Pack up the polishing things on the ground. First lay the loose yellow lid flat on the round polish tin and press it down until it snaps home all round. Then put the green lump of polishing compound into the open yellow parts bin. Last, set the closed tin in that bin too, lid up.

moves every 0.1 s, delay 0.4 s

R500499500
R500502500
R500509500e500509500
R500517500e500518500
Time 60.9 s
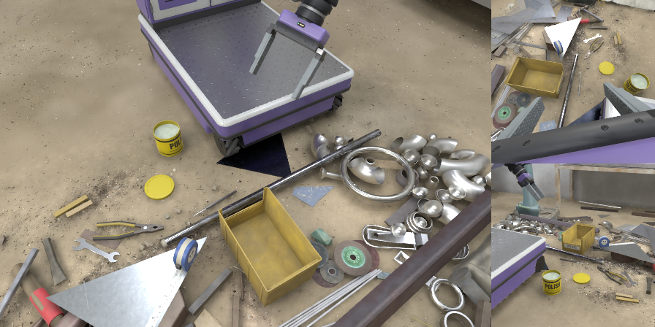C550 R519619407455578457421488560110e503563508

R500522500e500522500
R500523500e500521500
R500522500e500521500
R500520500e500521500
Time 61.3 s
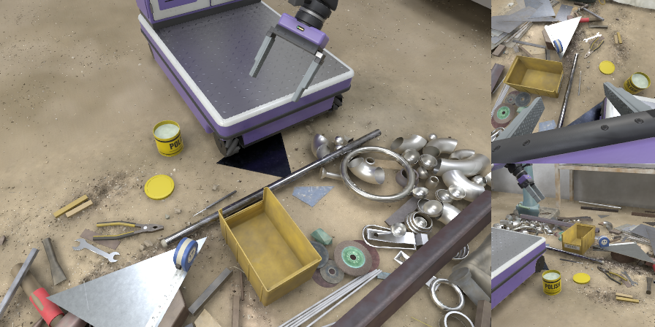C550 R519622407455578457421488560110e503565508

R500516500e500521500
R500508500e500515500
hold
hold
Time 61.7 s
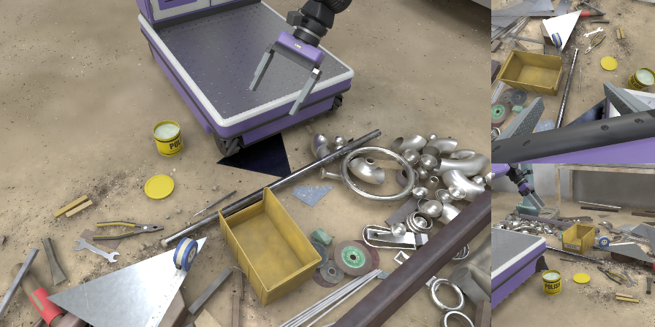C550 R519632407455578457421488560110e503574508

hold
hold
hold
R499500499
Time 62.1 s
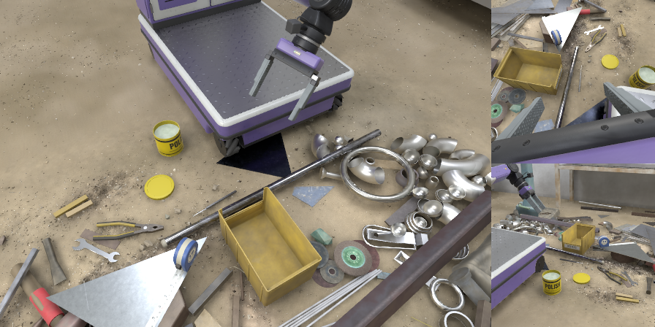C550 R519636407455578456421488560110e503580508

R497503496499501500500
R493507492499503501500e509505498
R488512487498505501500e515508496
R482517483497507502500e519509493
R476520479497508502500e522510490
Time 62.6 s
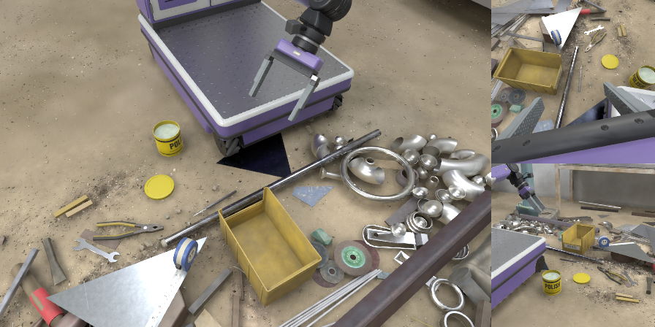C550 R519636406455578456421488560110e503580508

R469524477497509502500e525512487
R463527477497511502500e526513483
R457529478497512503500e526513479
R450530481497513503500e525512475
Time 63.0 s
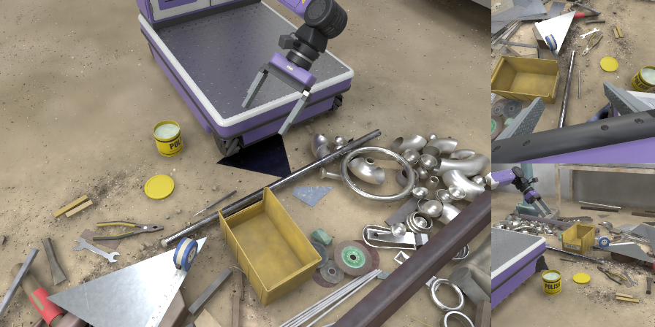C550 R513642400450575458427489567110e509583506

R445532485497514502500e523512472
R442532490497514501500e520511469
R442532495498513500500e516509467
R442531501498513500500e512507465
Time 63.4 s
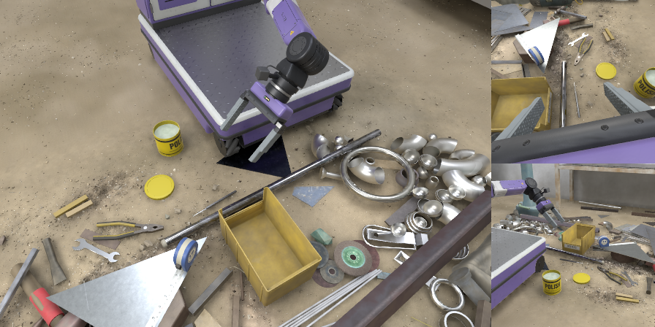C550 R496655390440572464440489579110e520589498

R444530506498513499500e507505465
R449528510497513498500e502504467
R454526513497512498500e499502469
R460523514498510498500e496501472
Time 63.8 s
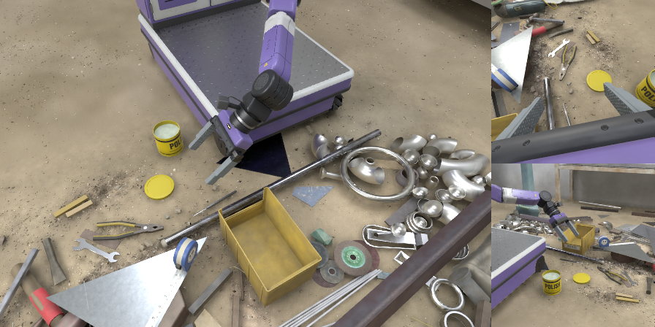C550 R470669386433570475458492590110e529594484

R466520513498509498500
R473517513498508498500
R480512511498506498500
R486508508498504498500
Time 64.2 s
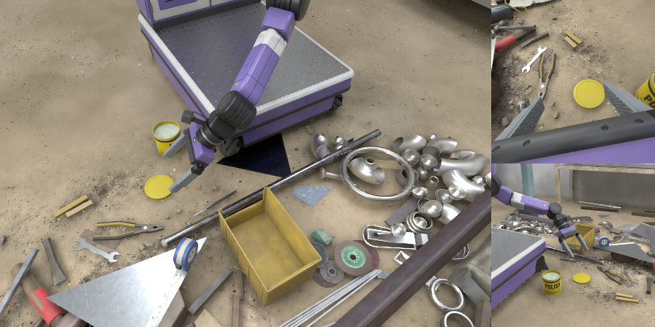C550 R449682390431571485475496597110e531595469

R492505505499503499500
R496502502
hold
hold
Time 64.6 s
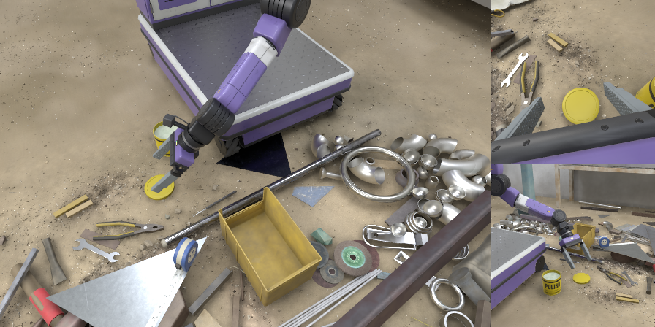C550 R438689395432573490486499599110e528595460

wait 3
R501498500
hold
R500498500
hold
hold
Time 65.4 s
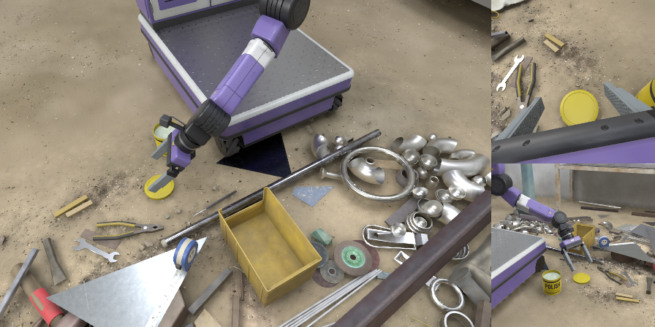C550 R436690396432573492488500599110e527595458

R500507500
R499515501
R497523501
R497529501
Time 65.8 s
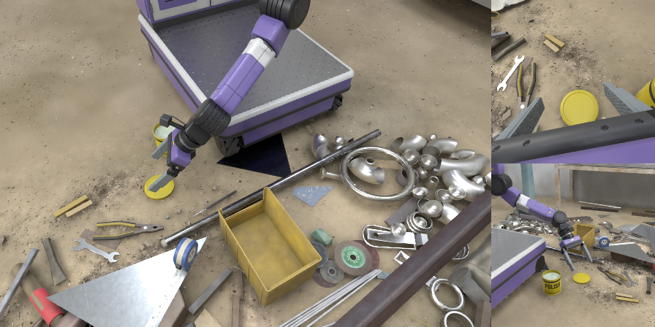C550 R436690396432573492487500599110e527595459

R499527500
R500521500
R499514500
R499509501
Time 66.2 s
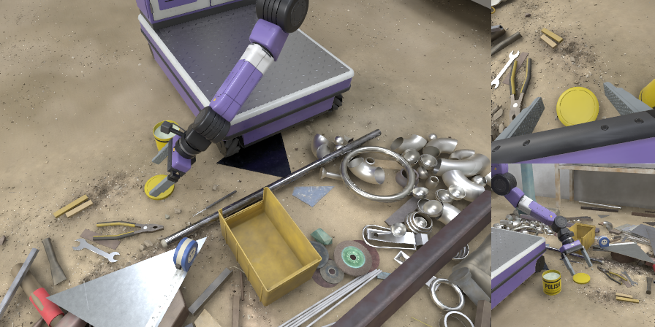C550 R435698396432573492487500599110e525595454

R500504500
hold
hold
R500499500500500500475
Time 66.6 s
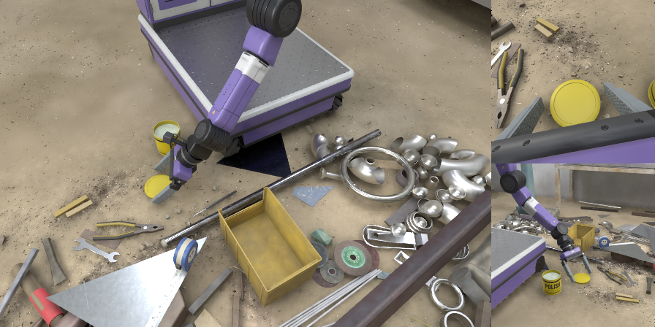C550 R435706396432573491487500599110e520592443

hold
hold
hold
hold
hold
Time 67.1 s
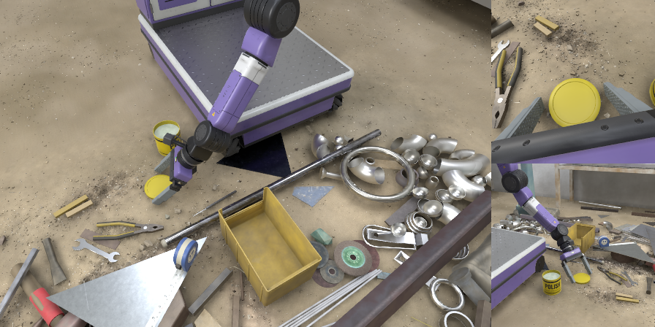C550 R435707396432573492487500599110e518591442

R500499500500500500494
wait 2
R500490501500502500500
R500480504500505500500
R500470510500510500500
R501464517500514500500
R502463522500516500500
